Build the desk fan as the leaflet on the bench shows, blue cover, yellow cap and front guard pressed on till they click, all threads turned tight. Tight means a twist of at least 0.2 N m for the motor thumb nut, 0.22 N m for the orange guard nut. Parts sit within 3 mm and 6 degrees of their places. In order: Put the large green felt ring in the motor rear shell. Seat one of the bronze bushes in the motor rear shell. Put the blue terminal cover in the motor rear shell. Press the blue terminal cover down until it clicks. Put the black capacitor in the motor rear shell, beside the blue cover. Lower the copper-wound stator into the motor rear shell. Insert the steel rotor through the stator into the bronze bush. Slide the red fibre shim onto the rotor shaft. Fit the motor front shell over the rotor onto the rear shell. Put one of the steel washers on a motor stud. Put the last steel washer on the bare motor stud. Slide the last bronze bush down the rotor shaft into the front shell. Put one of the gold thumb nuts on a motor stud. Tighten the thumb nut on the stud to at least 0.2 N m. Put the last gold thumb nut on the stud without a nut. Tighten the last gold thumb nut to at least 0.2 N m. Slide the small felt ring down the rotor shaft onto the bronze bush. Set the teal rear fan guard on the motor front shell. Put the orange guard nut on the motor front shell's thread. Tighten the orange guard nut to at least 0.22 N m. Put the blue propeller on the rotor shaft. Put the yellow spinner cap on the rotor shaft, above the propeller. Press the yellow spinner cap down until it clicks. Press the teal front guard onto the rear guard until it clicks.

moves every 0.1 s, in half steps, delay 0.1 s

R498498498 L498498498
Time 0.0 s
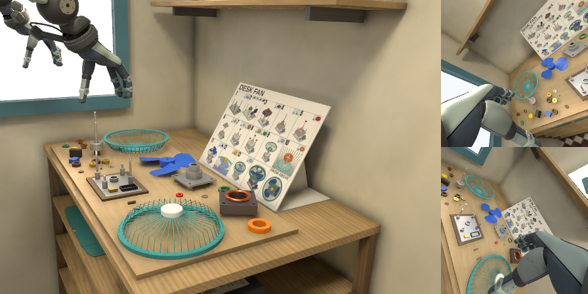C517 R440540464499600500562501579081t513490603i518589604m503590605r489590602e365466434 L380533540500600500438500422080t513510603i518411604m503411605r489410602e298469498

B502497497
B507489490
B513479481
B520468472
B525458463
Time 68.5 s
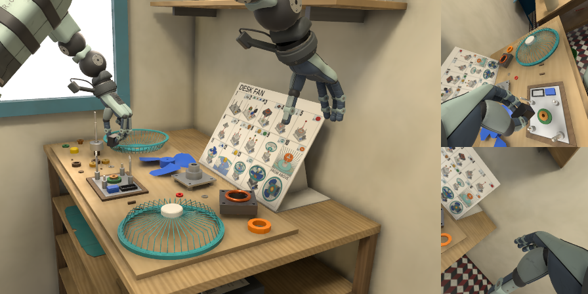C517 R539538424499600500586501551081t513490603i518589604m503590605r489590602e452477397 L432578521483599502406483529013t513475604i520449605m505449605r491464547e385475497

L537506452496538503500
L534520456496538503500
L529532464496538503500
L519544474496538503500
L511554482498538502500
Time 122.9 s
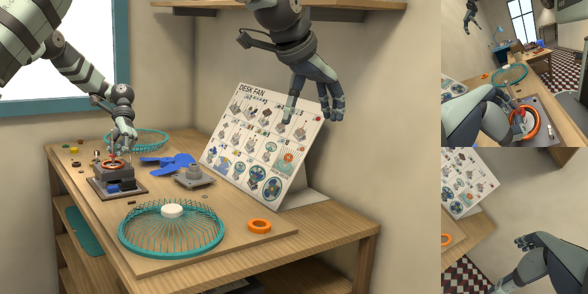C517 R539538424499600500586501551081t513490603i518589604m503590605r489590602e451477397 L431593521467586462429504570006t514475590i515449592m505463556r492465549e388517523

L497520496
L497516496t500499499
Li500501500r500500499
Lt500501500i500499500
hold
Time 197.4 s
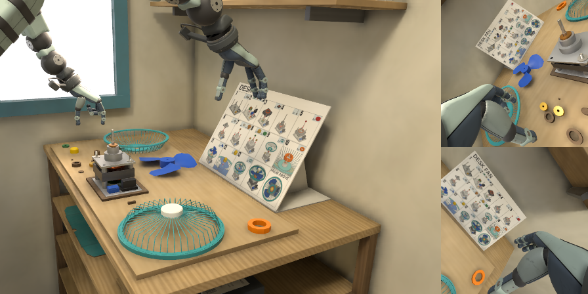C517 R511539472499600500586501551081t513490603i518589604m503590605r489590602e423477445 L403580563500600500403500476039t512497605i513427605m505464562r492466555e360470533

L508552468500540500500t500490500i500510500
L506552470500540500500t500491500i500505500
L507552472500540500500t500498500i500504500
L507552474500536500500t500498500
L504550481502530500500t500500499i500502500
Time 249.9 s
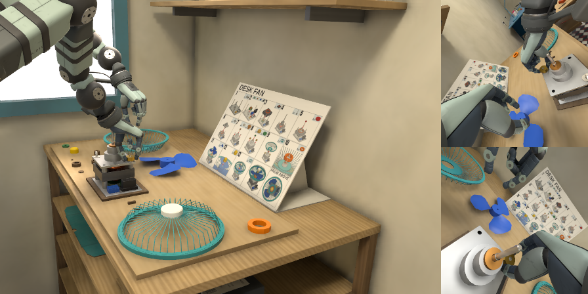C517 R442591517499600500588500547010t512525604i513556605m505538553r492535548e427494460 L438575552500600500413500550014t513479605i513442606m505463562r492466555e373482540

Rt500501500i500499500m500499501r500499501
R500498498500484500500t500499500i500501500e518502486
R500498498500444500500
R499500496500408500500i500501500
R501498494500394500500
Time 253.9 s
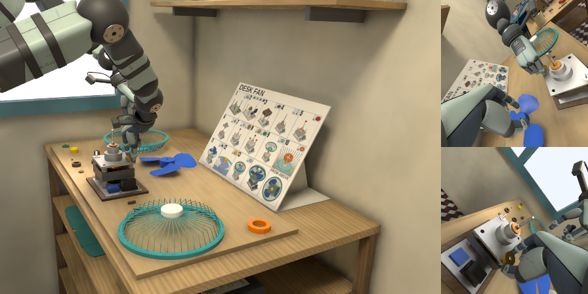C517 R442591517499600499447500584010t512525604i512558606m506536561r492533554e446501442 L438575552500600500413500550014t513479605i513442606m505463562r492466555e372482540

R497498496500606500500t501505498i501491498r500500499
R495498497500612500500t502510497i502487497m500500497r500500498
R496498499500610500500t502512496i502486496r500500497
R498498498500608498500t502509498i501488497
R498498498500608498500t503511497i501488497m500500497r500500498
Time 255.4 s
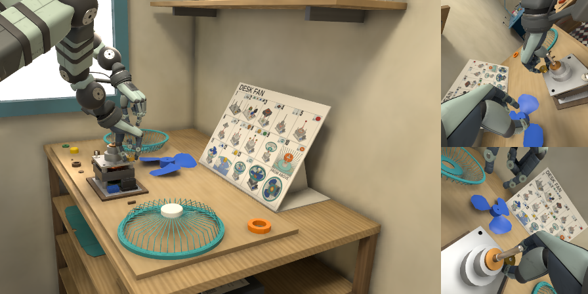C517 R442591517500600500588500547009t510524604i513555605m506537553r492534548e428494460 L438575552500600500413500550014t513479605i513442606m505463562r492466555e373482541

R499498496500490500500t500499500
R499498496500454500500i500501500
R500500498500416500500t501499500i500501500e563498428
R501500496500398502500t500497500i500503500
R501500496500394502500t500497499
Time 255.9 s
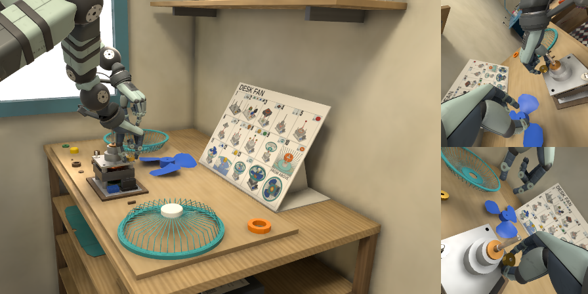C517 R442591518500600499569501572013t510522605i513558606m506537554r492533549e434493453 L438575552500600500413500550014t513479605i513442606m505463562r492466555e373482541

R500498498502394502500
R498496500502394500500m500500501r500500501
R498498500502392500500t501499501m500500504r500500504
R500498498502398500500t502499501i500499500m500500505r500500504
R500500498500436500500m500500505r500500504
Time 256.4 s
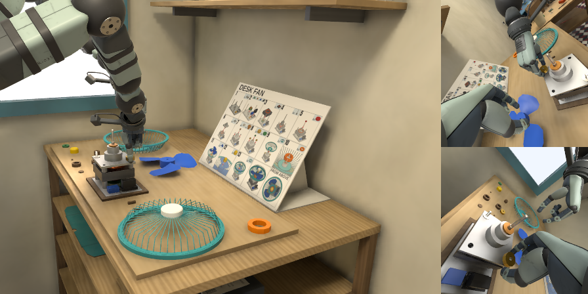C517 R442591517499600499479500598017t510519604i513560606m506536556r492533550e446498439 L438575552500600500413500550014t513479605i513442606m505463562r492466555e372482540

R500498498500476500500m499500504r500500503
hold
R497498496
hold
hold
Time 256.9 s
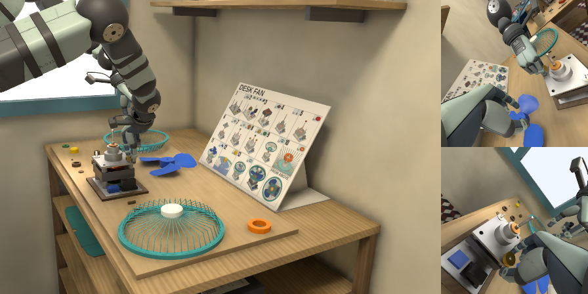C517 R442591517499600500452500588017t512519605i513560606m505536562r492533555e447500441 L438575552500600500413500550014t513479605i513442606m505463562r492466555e372482540

R498500500
R496500503t501503500i500497500m500500501
Rt501506500i500494500
Ri500494500
R500498498t500505500i500493500
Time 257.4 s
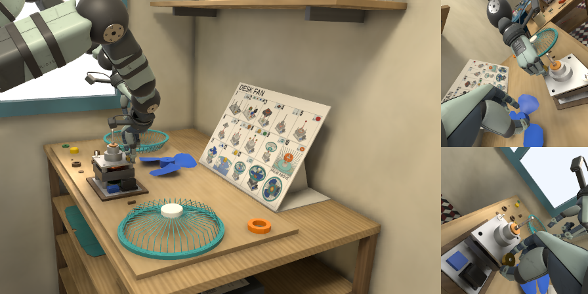C517 R442591518499600500453500588012t513522605i513556606m505536562r492533555e447500441 L438575552500600500413500550014t513479605i513442606m505463562r492466555e372482540

Rt500506498i501492498
Rt501519493i503480492m500500498r500501498
Rt504530487i506470485m500500497r500500497
Rt505533484i507468482
Rt505534484i507468482m500500497r500500498
Rr500500498
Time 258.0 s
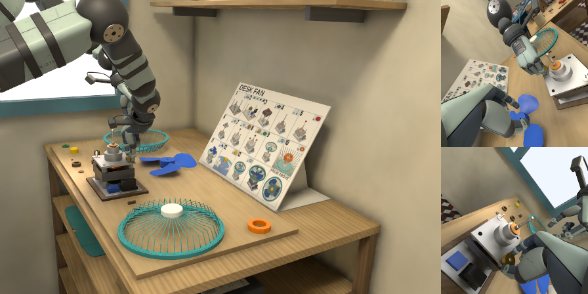C517 R442591518499600500453500588008t512524604i513553605m505536560r492533552e447500441 L438575552500600500413500550014t513479605i513442606m505463562r492466555e372482540

Rm500500497r500500498
Rr500500498
hold
R500498498500502500500m500500497r500501498
R499498496500516500500
R499498496500530500500e504498489
R500498498500536500500m500501498r500501499
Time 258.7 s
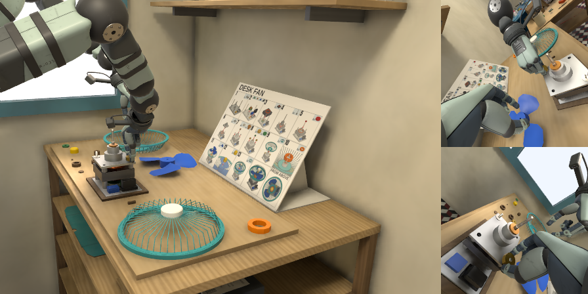C517 R442591518499600500459500591008t512524604i513553605m505536554r492535548e447500441 L438575552500600500413500550014t513479605i513442606m505463562r492466555e372482540

R500498498500538500500
R502498498500538500500
R502498498500538500500
R502496498500540498500
R502496498500540498500
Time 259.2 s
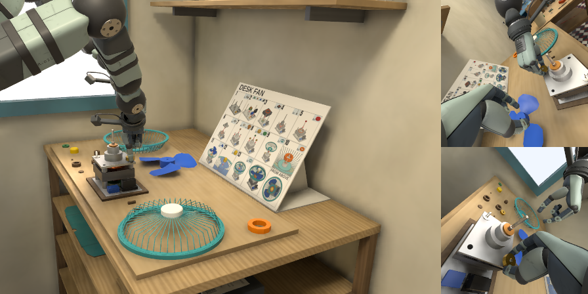C517 R441591518498600500492500600008t508524604i514553605m505537553r492535548e446498439 L438575552500600500413500550014t513479605i513442606m505463562r492466555e372482540

R502498498500538498500t511534484i506468483r499501499
R501496496502538500500
R501496496502538500500
R502498498500540500500
R501498496500540498500t513534484
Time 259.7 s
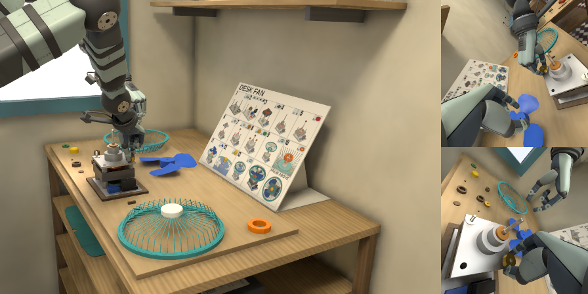C517 R442591518499600500527500596008t507524604i514553605m505537553r491536547e443495442 L438575552500600500413500550014t513479605i513442606m505463562r492466555e372482540

R501496496500540498500e484498524
R501496496500538500500
R501498496500536500500t514534483
R501496496500528500500
R499496496500520498500
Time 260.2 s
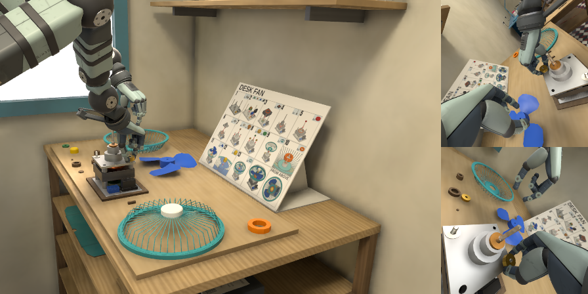C517 R442591518499600501557500582008t508524604i514553605m505537553r491536547e439494448 L438575552500600500413500550014t513479605i513442606m505463562r492466555e372482540

R499498496500516498500
R501496496500514500500t516534483i506469483
R501496496498514500500
R499496496500514500500
hold
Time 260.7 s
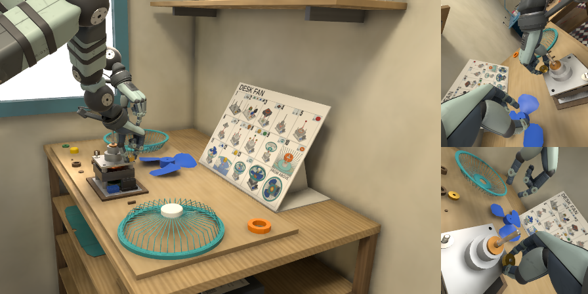C517 R442591518500600500567500574009t509524604i513553605m505537553r491536547e436493451 L438575552500600500413500550014t513479605i513442606m505463562r492466555e372482540

R499498496500498500500
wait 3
Rt515535482i506470484
Rt514531486i505473487
Rt506514496i501488496
Rt499500500i499500500
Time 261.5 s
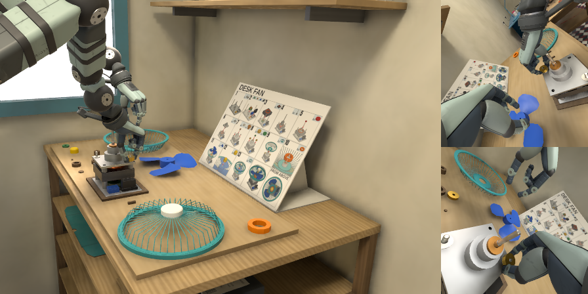C517 R442591518500600500567500575009t510524604i514553605m505537553r491536547e435493452 L438575552500600500413500550014t513479605i513442606m505463562r492466555e372482540

Rt500499500
Ri500500499
R497498496500502500500t501500500i501500500
R498498498t501498500i501501500
Rt501494500i500505500m500500502r500499502
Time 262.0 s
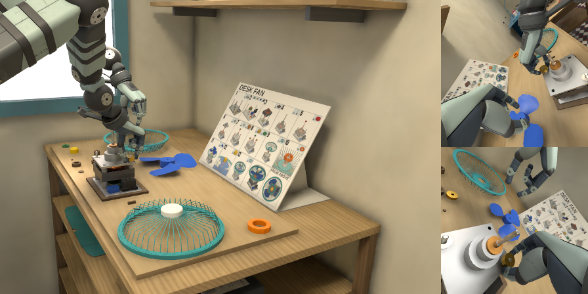C517 R442591518500600500568500574013t509521604i513556606m505537553r491536547e435493452 L438575552500600500413500550014t513479605i513442606m505463562r492466555e372482540

Rt503495500m500500505r501498505
Rt502498500i499503500m500498506r501498505
Rt502501500i499500500m500499506r500499505
Rt501502500i500499500m500500505r500499504
hold
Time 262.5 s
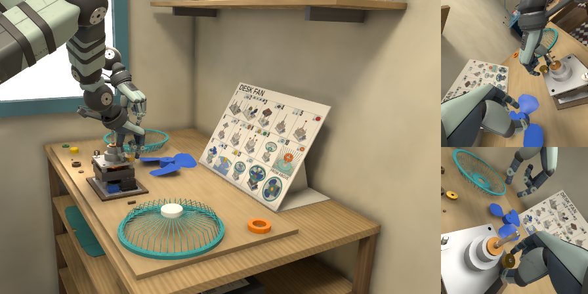C517 R442591518500600500568500574018t512518604i512560606m505536560r492534553e435493452 L438575552500600500413500550014t513479605i513442606m505463562r492466555e372482540

Rr500500502
hold
Lt500501500i500499500
R501484496 L486510503500508500500t500504500i500496500
R507466495 L471524508500516500500t500505500i500495500
R531460492 L454540515500524500500
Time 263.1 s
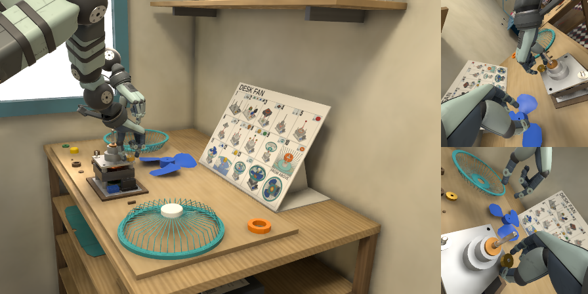C517 R442589517500600500568500574017t512519604i513560606m505537562r491534555e435493452 L436576553500600500415500553017t513481605i513440606m505463562r492466555e372483541

R562464485 L443550520500532500500
R585470479 L439556522500536500500
R599474476 L439556522500536500500
R601476474 L439556522500536500500
R601476474 L441558520500534500500
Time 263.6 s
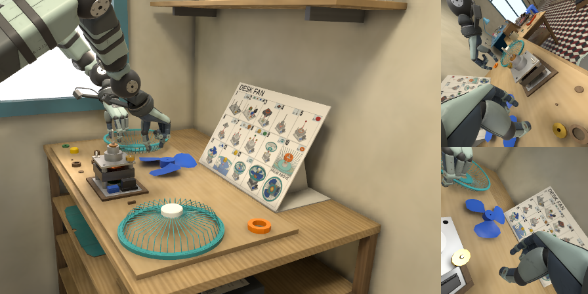C517 R462581514499600500568501574017t512519604i513560606m505537562r491534555e440490441 L421590559500600500435500576021t513484604i513437606m505463563r492466555e373491550

R599476474 L456554515502528500500
R597478476 L477548507502518500500
R582482480500500500500 L492530500500510500500
R562486482
R535490489
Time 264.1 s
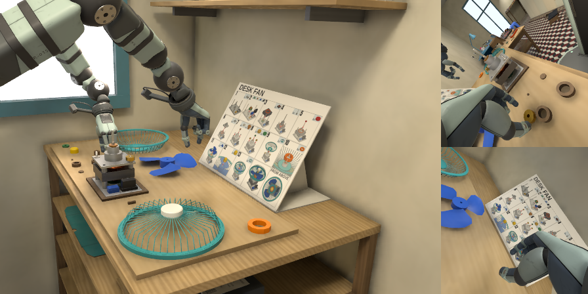C517 R486576508499600500567501574017t512519604i513560606m505537562r491534555e445493433 L414602562501600500450500587021t513484604i513437606m505463563r492466555e375502556

L498498498
hold
hold
hold
hold
L500510498
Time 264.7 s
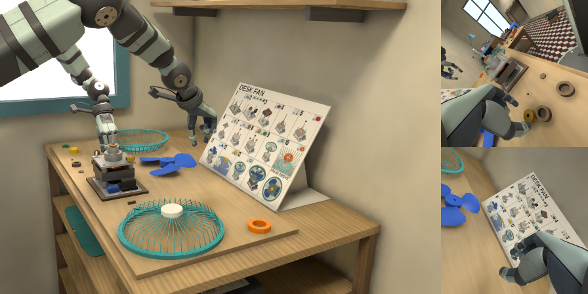C517 R489575508499600500567501574017t512519604i513560606m505537562r491534555e446493432 L414602562501600500450500587021t513484604i513437606m505463563r492466555e375502556

L500522498
L500526498
L500524498
L499520496
L497514496
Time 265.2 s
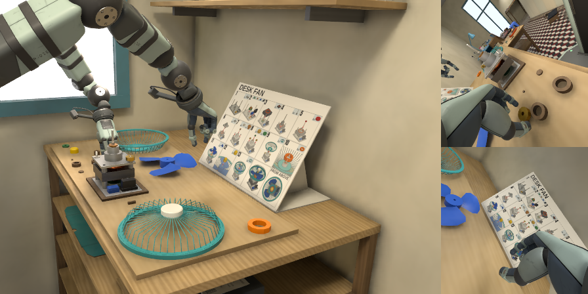C517 R489575508499600500568501574017t512519604i513560606m505537562r491534555e446493432 L414608562500600500450500587021t513484604i513437606m505463563r492466555e376506557

L498506498
hold
L500500498
Lt500497500i500502500
Lt500494500i500505500
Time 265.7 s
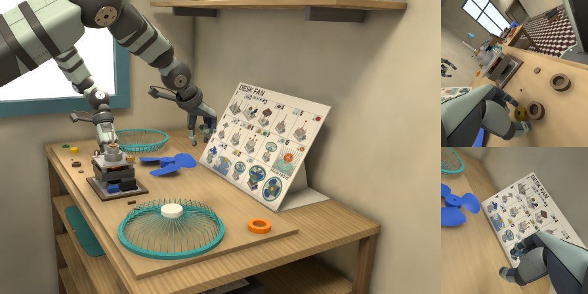C517 R489575508499600500568501574017t512519604i513560606m505537562r491534555e446493432 L414609562501600500450500587021t513484604i513437605m505463563r492466555e376508558

hold
Lt500495500i500506500
Lt500496500i500506500
Lt500496500i500507499
Lt500496500i500508499
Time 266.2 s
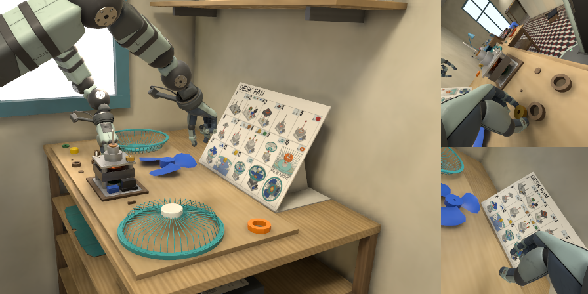C517 R489575507499600500568501574017t512519604i513560606m505537562r491534555e446493432 L414609561501600500450501587012t513477605i513440606m505463562r492466555e376508558

Lt500498500i500504499
Lt500497499i501507499m500500499
Lt500493498i501510498m500500497r500500498
L498500500
L498490500t500493498i501511497m500500497r500500497
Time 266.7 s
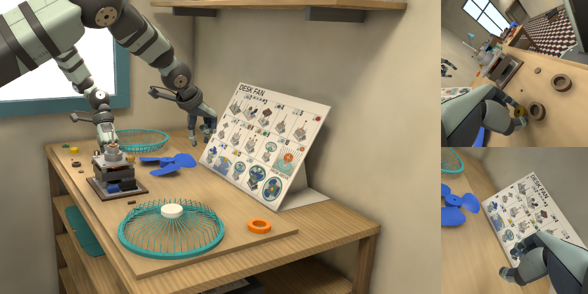C517 R489575507499600500568501574017t512519604i513560606m505537562r491534555e446493432 L414609561501600500450501587010t513475604i513443606m505463561r492466554e376508558

L498478500t500493498m500500497
L498464498t500492498r500500498
L497460496i501508498m500500497r500500498
L499472496
Lm500500498r500500498
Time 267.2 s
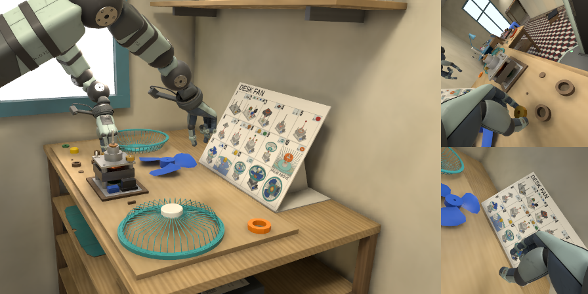C517 R489575508499600500567501574017t512519604i513560606m505537562r491534555e446493432 L414603562501600500450500587010t513476605i512444605m506463556r492466551e375503557

L500498498m500500498r500500498
hold
L498494498
L497476496500502500500r500499499
L498454492500506502500
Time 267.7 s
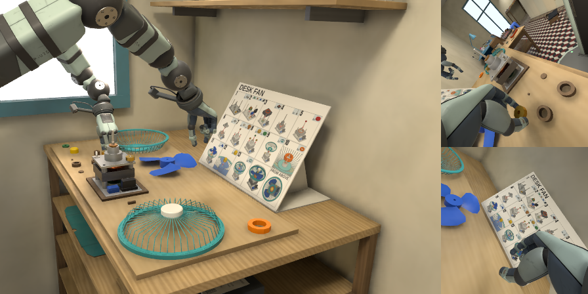C517 R489575508499600500568501574017t512519604i513560606m505537562r491534555e446493432 L414601562500600500450500587010t513476605i512444605m506463554r492466549e375502556

L501434475500512502500
L504422456498514500500
L507432431498514500500m500499499r500499499
L509450413498514502500
L511466400498516502500
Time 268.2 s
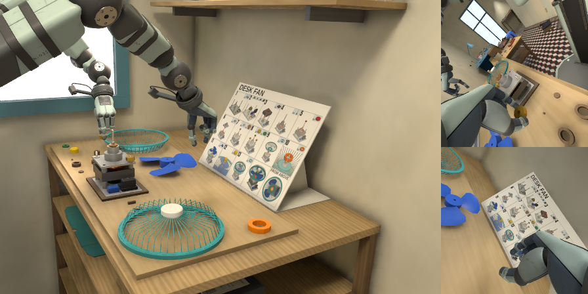C517 R489575508499600500568501574017t512519604i513560606m505537562r491534555e446493432 L415585551499600499460500592010t513476605i512444605m506462553r492465548e373490548

L510478398498516502500
L509490400498514502500
L509500411498512502500
R498498498 L504518438498510500500
L502530469498508500500
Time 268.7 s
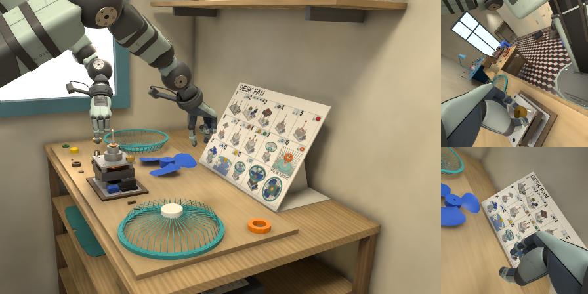C517 R489575507499600500568501574017t512519604i513560606m505537562r491534555e446493432 L418582526497600499472500596010t513476605i512444605m506462553r492464547e379483533

L498524490
hold
hold
L498498498
hold
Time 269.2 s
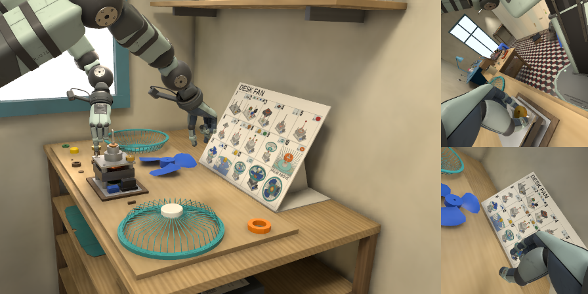C517 R489575507499600500568501574017t512519604i513560606m505537562r491534555e446493432 L418586524497600498474501597010t513476605i512444605m506462553r492464547e382485532

L498500498502500498500
L498502500
L498504500502500498500
L498506498
L498506498
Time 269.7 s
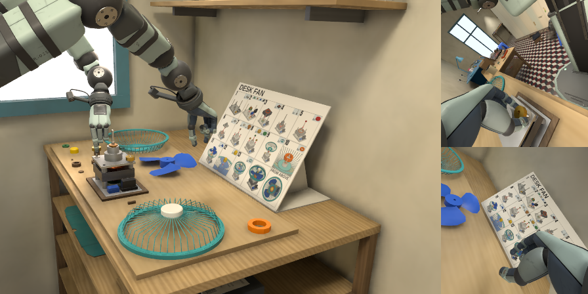C517 R489575507499600500568501574017t512519604i513560606m505537562r491534555e446493432 L418587524498600499474501597010t513476605i512444605m506462553r492464547e382485531

L498506498
hold
hold
hold
L500506498500500502500
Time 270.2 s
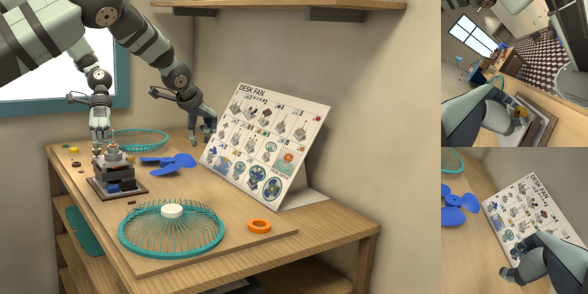C517 R489575507499600500568501574017t512519604i513560606m505537562r491534555e446493432 L418588524498600499474501597010t513476605i512444605m506462553r492464547e383486532

L500510498
L500508498498500502500
hold
hold
Lt500488497i502509498
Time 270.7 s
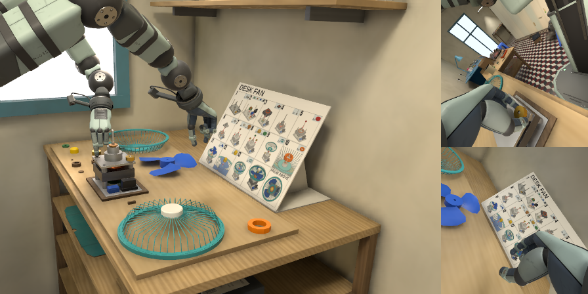C517 R489575508499600500568501574017t512519604i513560606m505537562r491534555e446493432 L418590524496600498474501597010t513476605i512445605m506462553r492464547e384487532

Lt500486496i502511498e486500523
Le470496543
L498500498i501511497e464500552
Le464504552
Le464508552
